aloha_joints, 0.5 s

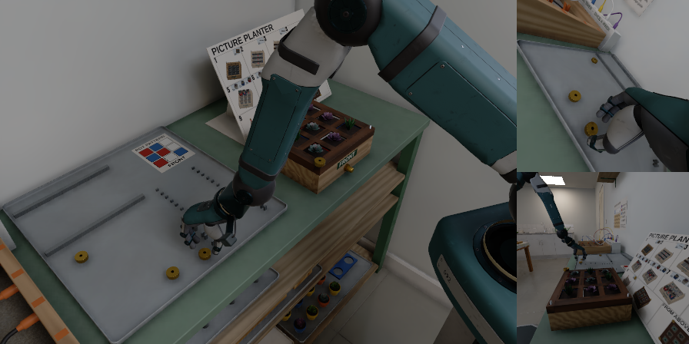R joints 42 49 115 -21 0, 463 -344 43, 0 0 -100, 74 -67 0, 36, tips 15 21 125, 24 73 126, 7 73 126. Torso joints 701. Base. Camera 502 236 730, -20 -74 -65, -96 27 -1
[0.734, 0.850, 2.005, -0.360, -0.004, 0.38, 0.015, 0.021, 0.125, 0.024, 0.073, 0.126, 0.007, 0.073, 0.126, 0.701, 0.000, 0.000, 0.000]

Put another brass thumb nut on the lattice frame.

[0.733, 0.918, 1.967, -0.387, 0.001, 0.38, 0.015, 0.021, 0.125, 0.024, 0.073, 0.126, 0.007, 0.073, 0.126, 0.701, 0.000, 0.000, 0.000]
